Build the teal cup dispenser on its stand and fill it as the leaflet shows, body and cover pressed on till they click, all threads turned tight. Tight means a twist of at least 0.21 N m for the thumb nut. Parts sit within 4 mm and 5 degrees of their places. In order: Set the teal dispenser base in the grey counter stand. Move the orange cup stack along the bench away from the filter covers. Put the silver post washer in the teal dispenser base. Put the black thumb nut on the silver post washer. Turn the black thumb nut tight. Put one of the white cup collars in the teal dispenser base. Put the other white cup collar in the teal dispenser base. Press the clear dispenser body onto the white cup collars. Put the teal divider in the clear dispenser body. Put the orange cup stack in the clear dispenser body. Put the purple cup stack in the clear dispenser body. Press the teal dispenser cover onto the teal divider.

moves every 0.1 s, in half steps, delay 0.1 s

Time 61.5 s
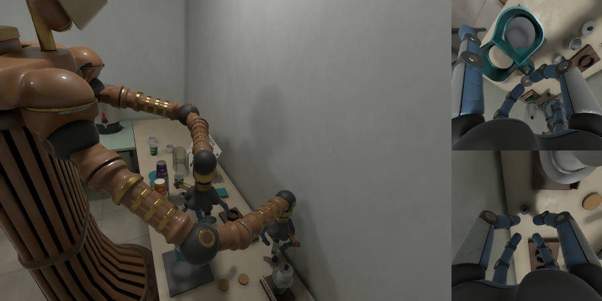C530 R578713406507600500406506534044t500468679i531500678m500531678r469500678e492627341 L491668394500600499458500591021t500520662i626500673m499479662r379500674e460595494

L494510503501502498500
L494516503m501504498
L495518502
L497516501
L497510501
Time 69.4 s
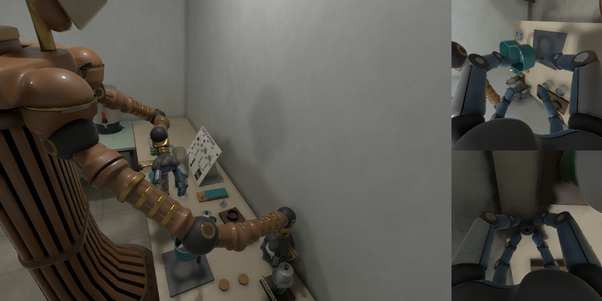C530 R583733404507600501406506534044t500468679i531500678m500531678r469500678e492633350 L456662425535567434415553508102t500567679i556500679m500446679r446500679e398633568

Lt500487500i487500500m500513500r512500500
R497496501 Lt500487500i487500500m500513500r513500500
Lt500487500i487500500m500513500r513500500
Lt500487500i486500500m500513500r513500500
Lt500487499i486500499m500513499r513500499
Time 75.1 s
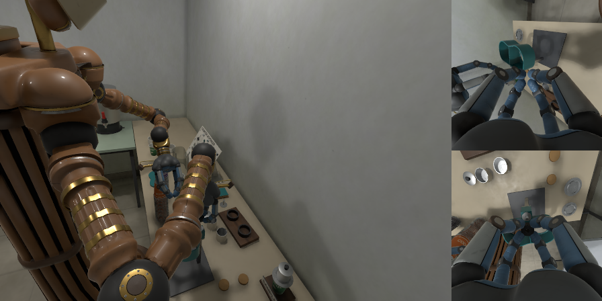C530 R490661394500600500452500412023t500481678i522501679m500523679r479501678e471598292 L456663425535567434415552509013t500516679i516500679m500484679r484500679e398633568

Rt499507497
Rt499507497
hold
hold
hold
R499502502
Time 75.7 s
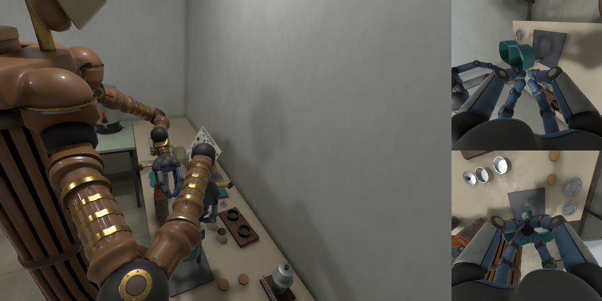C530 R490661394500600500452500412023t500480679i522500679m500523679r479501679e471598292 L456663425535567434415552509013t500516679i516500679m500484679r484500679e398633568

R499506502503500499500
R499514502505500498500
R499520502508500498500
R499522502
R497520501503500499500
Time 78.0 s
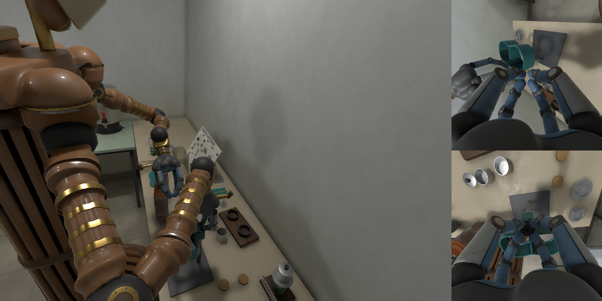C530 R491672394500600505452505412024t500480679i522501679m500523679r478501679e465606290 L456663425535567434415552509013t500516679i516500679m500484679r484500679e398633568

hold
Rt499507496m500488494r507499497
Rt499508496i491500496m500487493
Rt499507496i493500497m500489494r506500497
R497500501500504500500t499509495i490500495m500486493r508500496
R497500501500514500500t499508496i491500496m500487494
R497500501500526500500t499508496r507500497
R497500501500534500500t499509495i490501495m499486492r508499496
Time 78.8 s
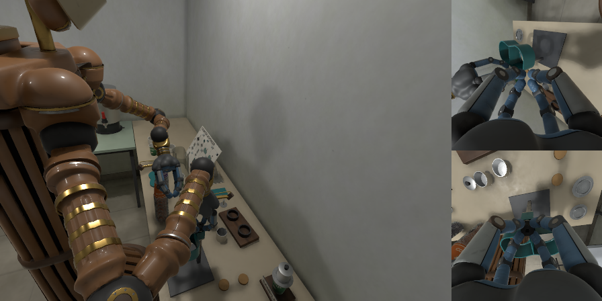C530 R491672394501600505446505416023t500481679i522500679m500523679r479501678e465607290 L456663425535567434415552509013t500516679i516500679m500484679r484500679e398633568

R497500501500536500500t499510495i489501495m499485492r510499496
R496500503500536500500t499510494i488501494m499484491r510499495
R496500503498536499500t499510495m499484492
R496500503495536502500t499510495
R496500503494536503500
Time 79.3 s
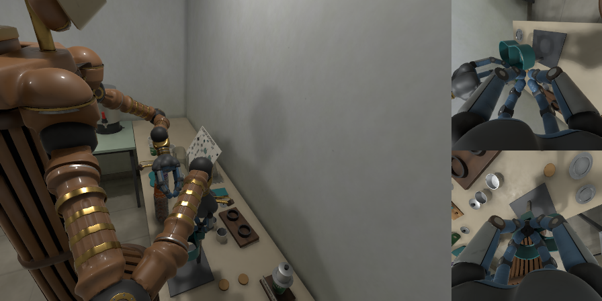C530 R491672394502600504421504439023t500480679i522500679m500523678r479500678e463611291 L456663425535567434415552509013t500516679i516500679m500484679r484500679e398633568

R496500503494534503500
R497500501495542504500e520486509
R497500501498562504500e513488505
R495500502499580502500 L497498501
R495500502500590500500
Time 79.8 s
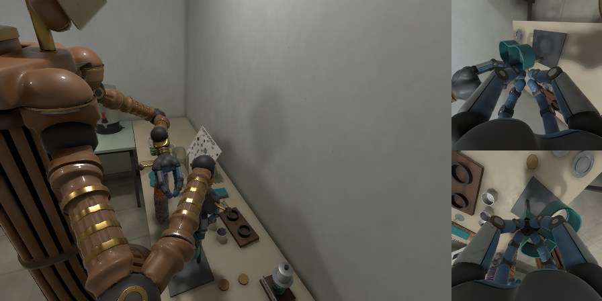C530 R491672394500600500402500481023t500481679i522500679m500523679r479500678e467611293 L456663425535567434415552509013t500516679i516500679m500484679r484500679e398633568

R495500502500598500500
R495500502500602500500t499511495
R494500503499602502500t499511494
R495500504499602502500
R495500504500602500500
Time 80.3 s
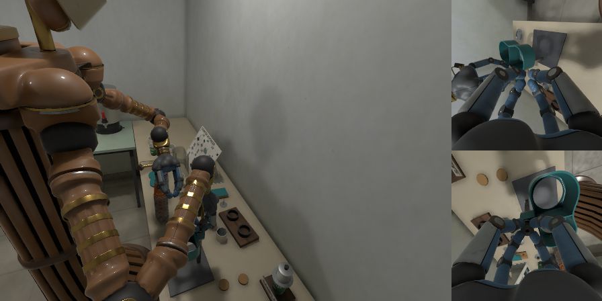C530 R491672394500600500427500568023t500480679i522500679m500522678r479500678e462624296 L456662425535567434415552509013t500516679i516500679m500484679r484500679e398633568

R495500504500602500500
R495500504500600500500
R495500504500600500500
R497500505500596500500e489536524
R497500505500594500500e500510509
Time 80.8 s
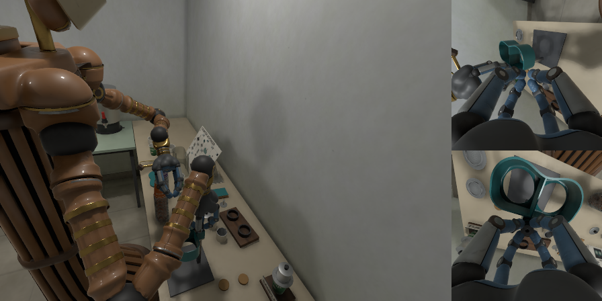C530 R491672394500600500504500600023t500480679i522500679m500523678r479500678e455640304 L456662425535567434415552509013t500516679i516500679m500484679r484500679e398633568

R497500505500594500500e504500502
R497500505502592501500e504500502
R499500506503592499500e502500501
R500500504501592498500e502500501
R500500504501592498500e502500501
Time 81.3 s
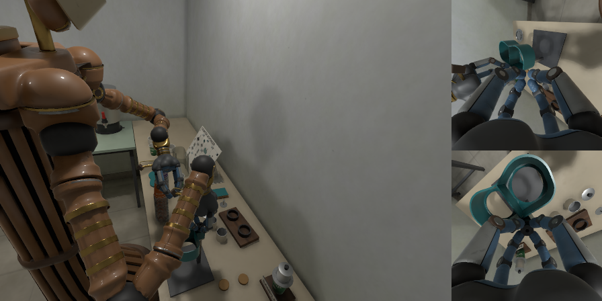C530 R490673394500600500580500560023t500480679i522500678m499522678r479500678e455642305 L456663425535567434415552509013t500516679i516500679m500484679r484500679e398633568

R500500504501594498500e502500501
R500500504503594499500e499500502
R500500504503592499500e500500500
R501500503501592498500e502498501
R501498503500594500500e504498502
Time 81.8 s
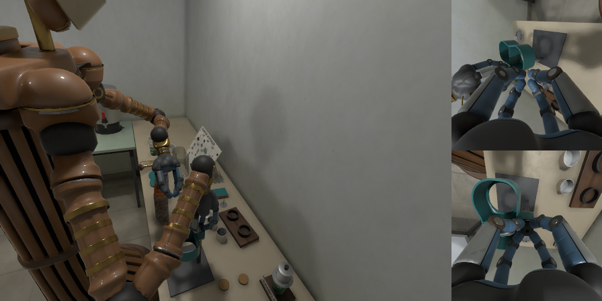C530 R490673394500600500597500476023t500480679i521500678m499522678r479500678e455642305 L456663425535567434415552509013t500516679i516500679m500484679r484500679e398633568

R499500502500594500500t499511495i490501495r510501496e502498501
R499500502501594498500t499511495e500500500
R499498502501592498500t499511495e502500501
R499500502501578498500t499511494m500484491r510500495e502498501
R500500500499542497500t499511494
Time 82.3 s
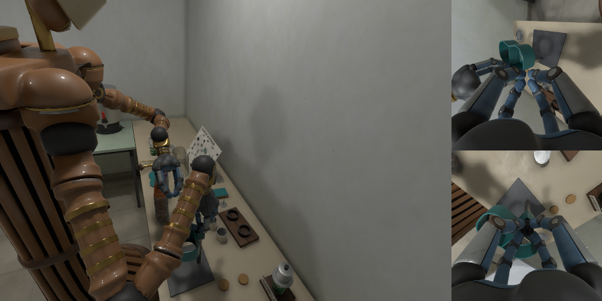C530 R490673394499600500536500407023t500481679i522501678m499523679r479501679e455642305 L456663425535567434415552509013t500516679i516500679m500484679r484500679e398633568

R500498500498512499500t499510494
Rt499510494
Rt499510494
R498498499501498498500t499506497i494500497m500490495r506500497 L498502499
R498496499501494498500t500501500i499500500m500498500r501500500e508480489 L501508494
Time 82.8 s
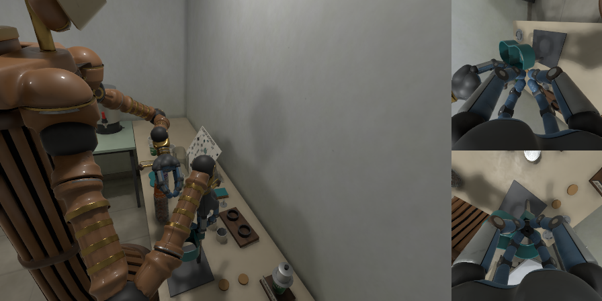C530 R490673394499600500525500403023t500481678i522501678m499523679r479500678e456642305 L456663425535567434415552509013t500516679i516500679m500484679r484500679e398633568

R499494502500484500500t500499500i501500500m500501500r499500500e523454478 L505524487
R499494502500464500500t500499500i501500500m500501500r499500500e537422465 L511550476
R498494499501442498500t500498499i502500499m500502499r498500499e539406462 L515566472
R498494499500418500500i503500499m501502499r498501499 L514562469
R497496501500402500500t500494499i504500500m501504499r496501499e525436479 L513550471
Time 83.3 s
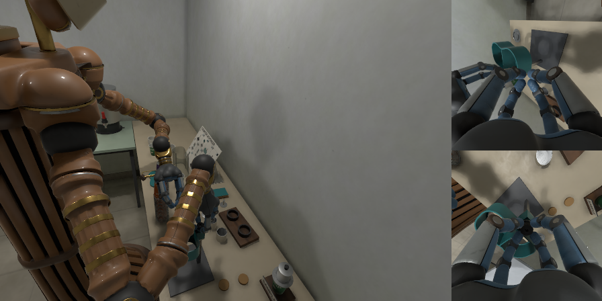C530 R491672394500600499556499417029t500477679i524501678m499525679r476500679e462627298 L459674419534567434415552509013t500516679i516500679m500484679r484500679e399638563

R497498501502398501500t500495500m501502500r496500500 L510534478501500498500
R496498500502398501500 L504518484
R497498501500400500500t500499501r499500501e519448490 L502506492
R497496501500402500500i501499500
R497498501502404501500 L497500501
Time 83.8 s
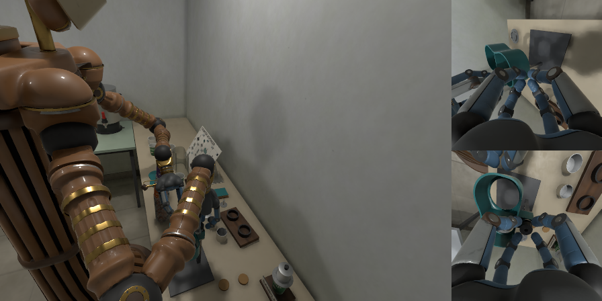C530 R491672394500600499600500498036t500472679i527501679m500528679r472500679e467612294 L462681414535567434415553509013t500516679i516500679m500484679r484500679e401644557

R497498501502404501500e514452494
R497498501500404500500
R497498501500404500500
R497498501500404500500
R497496501500402500500e514452499
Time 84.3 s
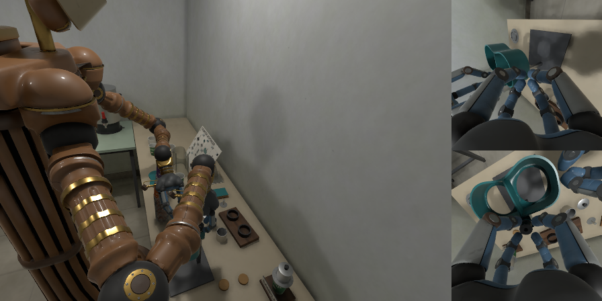C530 R491672394500600500562500578036t500472679i528500679m500528679r472500679e471599292 L462681414535567434415553509013t500516679i516500679m500484679r484500679e401644557

R497498501500402500500
R497498501500404500500
R497498501500404500500
R497498501500404500500
R496498503500404500500e512462504
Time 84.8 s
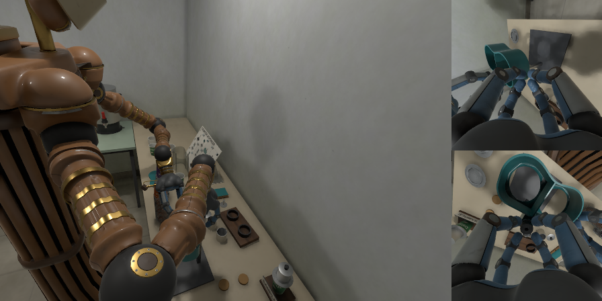C530 R491672394500600500475500597036t500472679i528500679m500528679r472500679e475587293 L462681414535567435415553509013t500516679i516500679m500484679r484500679e401644557

R497498501500404500500
R497498501500404500500
R497498501500402500500
R497496501500402500500e511462508
R496498500500404500500
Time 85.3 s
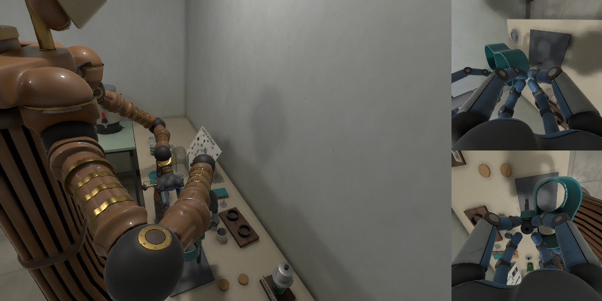C530 R491672394500600500408500538036t500472679i528500679m500528679r472500679e477577294 L462681414535567435415553509013t500516679i516500679m500484679r484500679e400643557

R497498501502404501500
R497496501502404501500e508466511
R497498501500404500500
R497498501500404500500
R497498501500408500500
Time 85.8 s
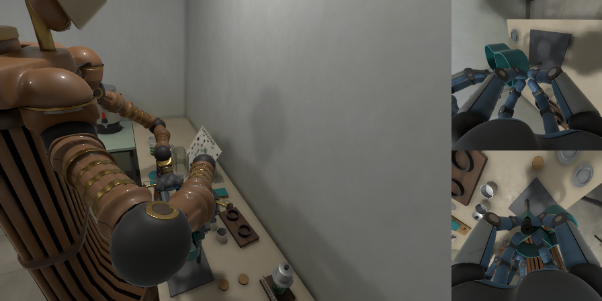C530 R490672394500600500409500458036t500472679i528500679m500528679r472500679e480567297 L462681414535567435415553509013t500516679i516500679m500484679r484500679e401644557

R497498501501440498500
R497498501501478498500
L497498501
hold
Rt500503500i499500500m500498500r503500500
R497498501500504500500t500505500i496500500m500495500r506500500
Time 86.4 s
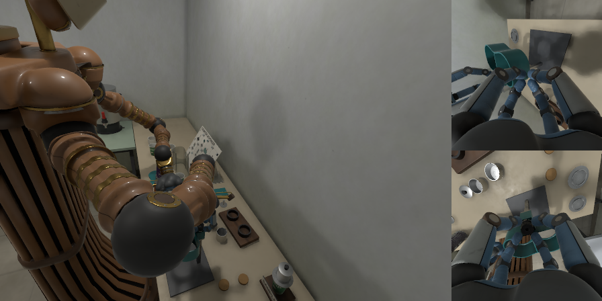C530 R491672394500600500437500422036t500472679i528500679m500528679r472500679e480564298 L462681414535567435415553509013t500516679i516500679m500484679r484500679e401644557

R497500501500508500500t500505500
R497502501500510500500t500505500i496500500m500495500r506500499e504498505
R497502501500512500500t500505500i495500500m500499500r506500499e503504504
R497500501500542500500t500501500r501500500
R497500501500576500500t500502499i498500499m500496499r503500499
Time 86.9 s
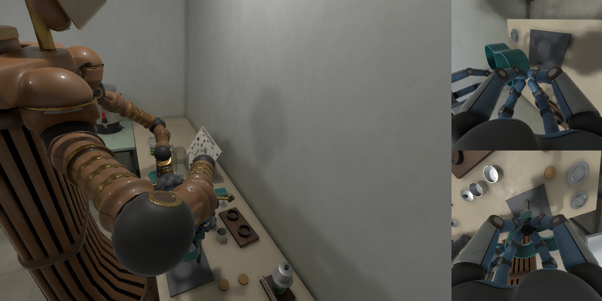C530 R491672394500600500431500427026t500479680i524500679m500524679r478500679e480564298 L462681414535567435415553509013t500516679i516500679m500484679r484500679e401644557

R497500501500592500500t500506497i493501496m500490496r508499496
R497500501500594500500t500509495i488502493m499486493r513499493e497528494
R496498503500594500500t500510495i487502493m499486493r514499493
R495498502498596499500t500509495m499486493r513499493
R495498502500596500500
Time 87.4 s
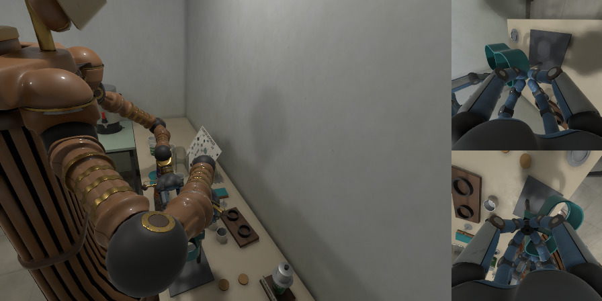C530 R491672394500600500400500491023t500480679i522499678m500522679r479501679e478572295 L462681414535567435415553509013t500516679i516500679m500484679r484500679e401644557

R496498503500594500500m499487493
R496498503500594500500
R496498503500594500500e495532497
R496496503500596500500
R496496503500598500500
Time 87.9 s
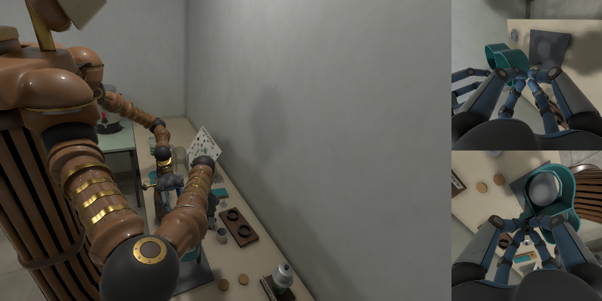C530 R491673394500600500432500573023t500479679i522499678m500522678r480500679e476582293 L462681414535567435415553509013t500516679i516500679m500484679r484500679e401644557

R495498504500598500500
R495496504500598500500
R495496504500598500500i488504494m499488494e493538501
R495498504500600500500
R495496504500600500500
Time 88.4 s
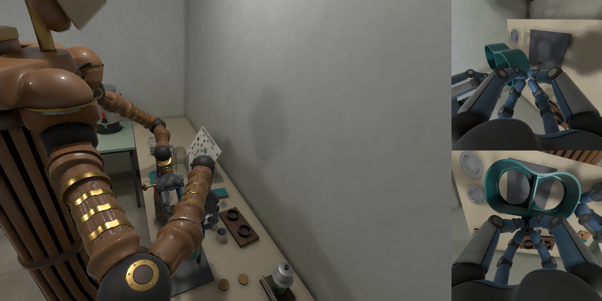C530 R491673394500600500527500596023t500479679i522499678m500522678r480500679e472593292 L462681414535567435415553509013t500516679i516500679m500484679r484500679e401644557

R497496505500598500500
R497496505500598500500e490546506
R498496504500600500500
R498496504501600498500
R498496504501600498500e485548510
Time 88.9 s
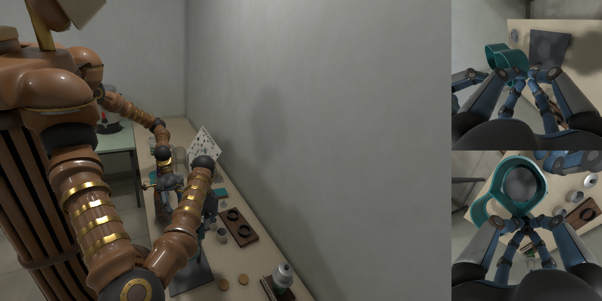C530 R490673394499600500594501535023t500479679i522499678m499522679r479500679e469606293 L462681414535567435415553509013t500516679i516500679m500484679r484500679e401644557

R498496504500600500500
R500496504500600500500
R500496504501598498500e485550515
R498496504499598497500
R499496502498600499500i489502494m502487494
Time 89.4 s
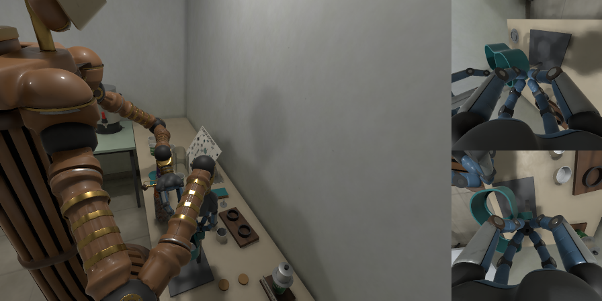C530 R490673394499600500588501452023t500480679i521500678m499522679r479500679e464620295 L462681414535567435415553509013t500516679i516500679m500484679r484500679e401644557

R499496502500590500500e484548521
R499496502501554498500
hold
hold
Ri490501494m501487493
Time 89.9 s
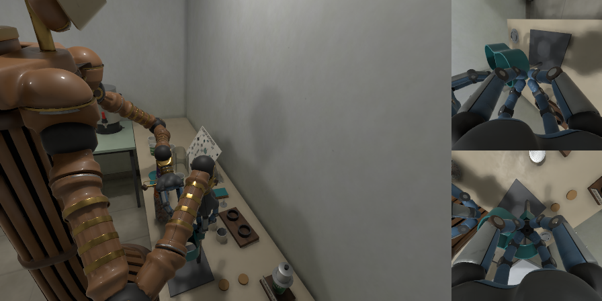C530 R490673394500600500535500406023t500480679i522500678m499522679r479500679e460630299 L462681414535567435415553509013t500516679i516500679m500484679r484500679e401644557

R499494502500496500500t500504498i495501498m501494497r506500497e511482497
R499494502500488500500t500499500i500500501m500500501r499500500e518464492 L498498499
R499492502500470500500i501500500m500501500e529430479 L499498497
R499492502501450498500t500499500i501500500m501501500r499500500e538402475 L499498497
R497494501501426498500t500498499i502500499m501502499r499500499e531412480 L499500497
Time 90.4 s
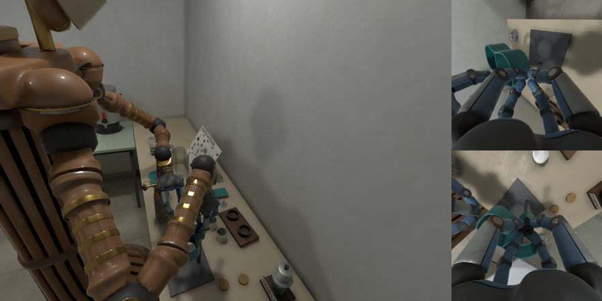C530 R490672394499600500541500409026t500479679i523500679m499524680r477500679e463622296 L462681414535567434415553509013t500516679i516500679m500484679r484500679e401644557

R497496501500408500500t500497499i504500499m501503499r498501499 L499500497
R497498501500400500500t500495500i504500500m500504500r496501499e516448491
R497498501502402501500m500502500 L498498499
R497498501502404501500r498500500 L498498499
R497498501500404500500e516454500
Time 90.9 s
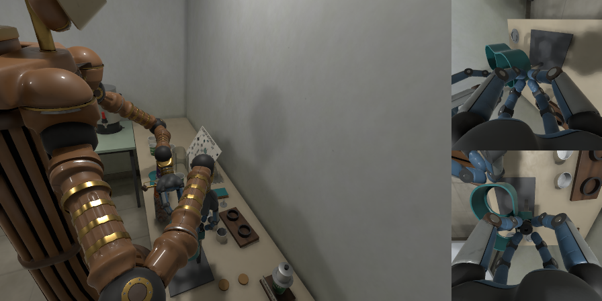C530 R491672394500600500596500472035t500473679i527500678m499528679r473500679e470604293 L462681413535567434415553509013t500516679i516500679m500484679r484500679e402644556

R497498501500404500500
R497496501500404500500 L499498502
R497498501500404500500
R497498501500404500500e514456503 L498498499
R497498501500404500500
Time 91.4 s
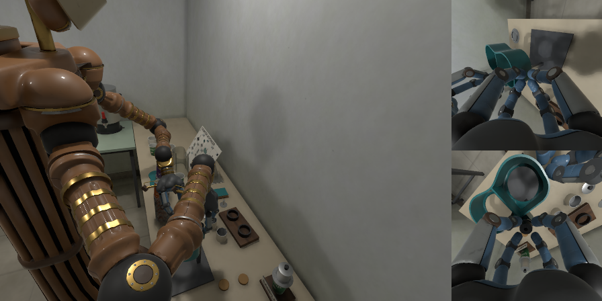C530 R491672394500600500580500559036t500472679i527500678m500528679r472500679e473592292 L463681413535567434415553509013t500516679i516500679m500484679r484500679e402644556

R497498501500404500500
R497498501500404500500
R497496501500404500500e512458507
R496498500500404500500
R497498501500404500500
